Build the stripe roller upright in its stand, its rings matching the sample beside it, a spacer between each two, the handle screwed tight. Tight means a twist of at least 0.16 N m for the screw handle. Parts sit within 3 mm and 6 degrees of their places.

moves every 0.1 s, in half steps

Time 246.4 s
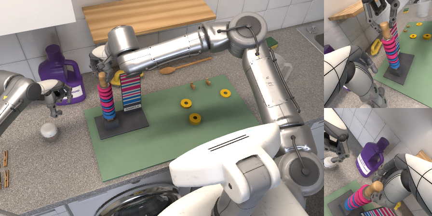C552 R454689435500600500427500569020t516533634i527570635m507569635r489546560e563629416 L423703410525597492468500405023t515477622i517422624m507452580r489456571e388661303

R503498499500534500500t502534485
R504498497500532500500t502534485
Rt502534485m499485494
Rt502534485i496482494
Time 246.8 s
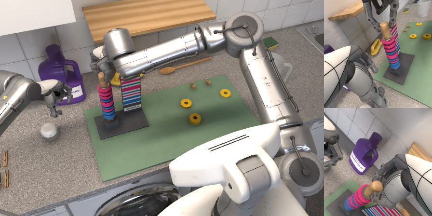C552 R454689435500600500440500580019t516533634i527570635m506568634r489546560e560628415 L422704410525597492468500405023t515477622i517422624m507452580r489456571e388661303

Rt502534485m500486494
Rt502534485
R502498496500512500500t502534485m500487494
R502498496500522500500t502534485i495482493
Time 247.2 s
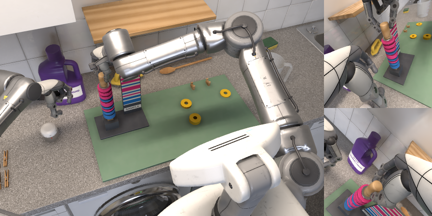C552 R454689435500600500442500581019t516533634i528570635m507567634r489546560e559628415 L423703410525597492468500405023t515477622i517422624m507452580r489456571e388661303

R502498496500520500500t502534485e478494490
Rt502534485i496481493
Rt502533485m500489495
Rt501533486
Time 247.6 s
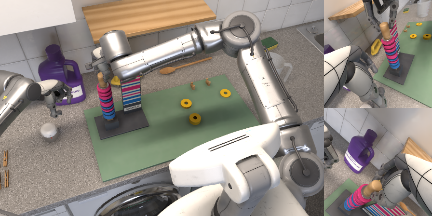C552 R454689435500600500449500586018t516534633i527571635m507566634r489546560e558627414 L422703410525597492468500405023t515477622i517422624m507452580r489456571e388661303

Rt501530488i496482494m500491496
Rt500514496i498492498m500496499
R501496498t500499500i499500500m499500500
Ri500501500m500501500
R504494497
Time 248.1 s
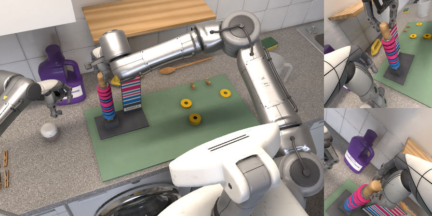C552 R454689435500600500449500586021t515532634i526573635m506566634r489546560e557627414 L422703410525597492468500405023t515477622i517422624m507452580r489456571e388661303

R504492497t500500499i500501500m500501500
R504488500t500499500i500501500m500502500
R504470500t499494500i500505500m500507500r500499502
R505444498t498490501i500508500m500511501r500499505
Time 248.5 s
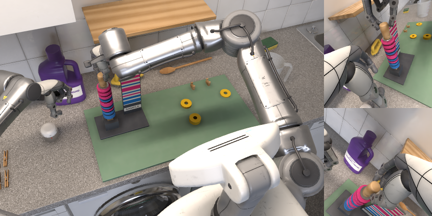C552 R453686435500600500449500586026t515530634i527575635m507570634r489546560e557625413 L422704410525597492468500405023t515477622i517422624m507452580r489456571e388661303

R523432484t498489500i499511500m500513501r500497507
R548436467t498489500i499511500m500512501r500498507e537458491
R574456451i499507500m500508500r500499506e559460497
R590480441i500502500e570470502
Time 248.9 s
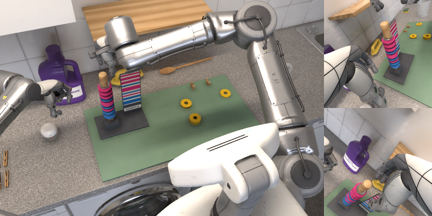C552 R459675430499600501449499586051t513518634i526587635m507584635r489543568e566617411 L422704410525596492468500405023t515477622i517422624m507452580r489456571e388661303

R586498443i500499500e563482503
R568500454i500498500r500500501
R540500472
R517500488
